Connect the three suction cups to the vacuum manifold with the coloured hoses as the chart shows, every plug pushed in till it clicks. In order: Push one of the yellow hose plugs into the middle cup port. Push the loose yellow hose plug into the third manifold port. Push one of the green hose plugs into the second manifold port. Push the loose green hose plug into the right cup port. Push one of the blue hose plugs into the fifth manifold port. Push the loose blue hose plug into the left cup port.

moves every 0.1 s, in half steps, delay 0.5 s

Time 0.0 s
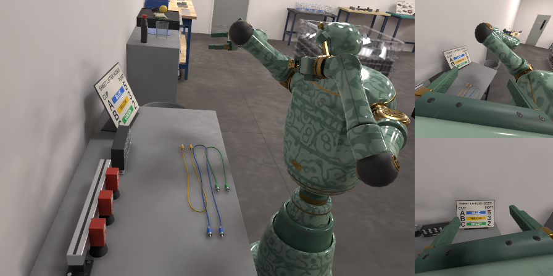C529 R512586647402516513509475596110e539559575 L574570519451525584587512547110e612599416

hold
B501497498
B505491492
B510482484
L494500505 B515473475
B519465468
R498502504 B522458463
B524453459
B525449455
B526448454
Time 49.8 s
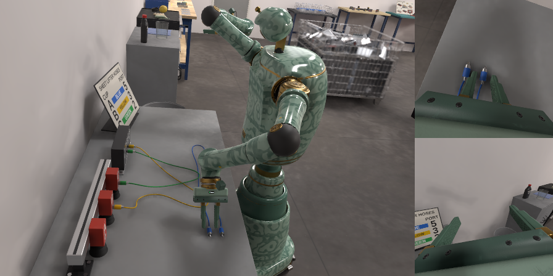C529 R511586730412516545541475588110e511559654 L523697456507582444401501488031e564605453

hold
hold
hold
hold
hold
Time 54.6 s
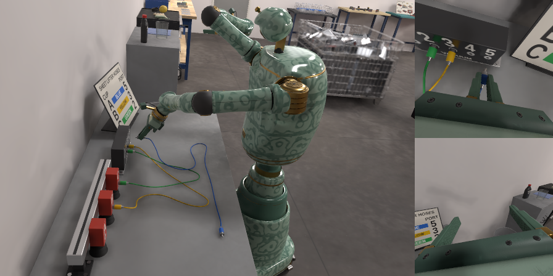C529 R511586730413516546541475588110e511559654 L443686579444583495491500600014e510613525

L486500496
L485500497
L483500495
L482500497
L481500495
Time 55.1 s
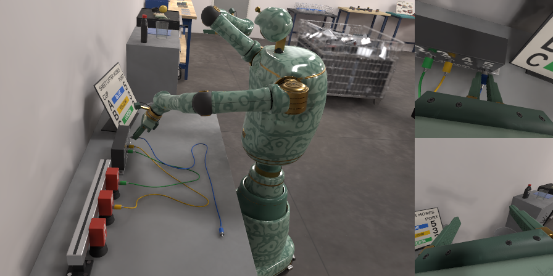C529 R511586730413516546541475588110e511559654 L437686579445583495491500600014e510615529

hold
hold
L496500498
L503500497
L506500498
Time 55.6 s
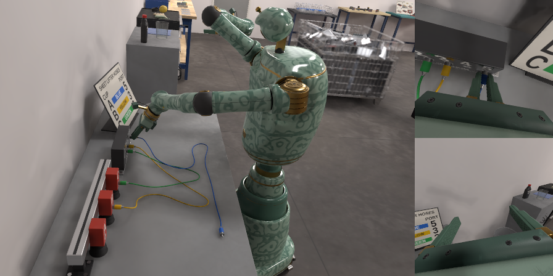C529 R511586730412516546541475588110e511559654 L435686578445584495491500600014e510616530

hold
hold
hold
L504500499500498500517
hold
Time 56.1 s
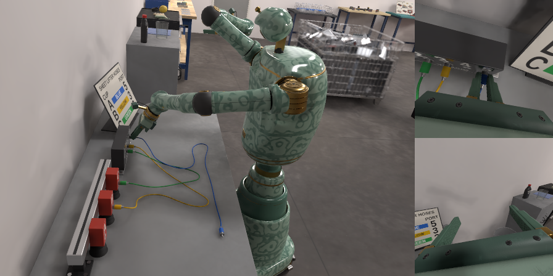C529 R511586730413517546541475588110e511559654 L435686578445583495491500600014e510615530

hold
L502498499
hold
hold
hold
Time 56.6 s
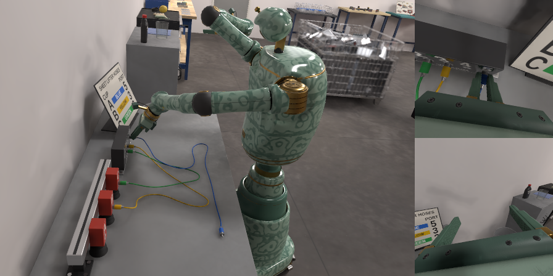C529 R511586730413517546541475588110e511559654 L435686578444583495491500600022e510615529

L516480500
L530462499500496500500
L546450491500484500500
L559450480500470500500
L567458468500462500500
L570472456500458497500
L572484449500458497500
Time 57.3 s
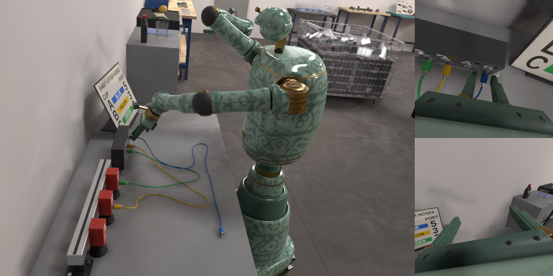C529 R511586730413517546541475588110e511559654 L437685578444583495491500600031e510614528

L573492443499458498500
L574496442499458498500e504474476
L574498442500458497500e506476472
L574496442500458500500
L574498442499458498500
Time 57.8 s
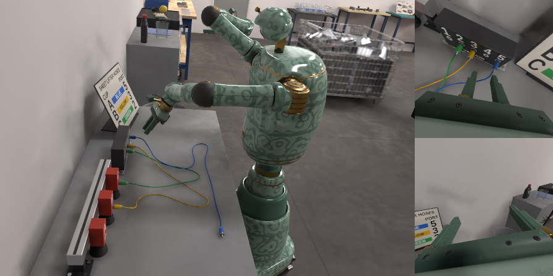C529 R511586730412516546541475588110e511559654 L451674572447583482466499594031e509603521

L574498442499458498500
L574498442500458497500
L574498442500460497500
L577498442499458498500
L577498442499458498500
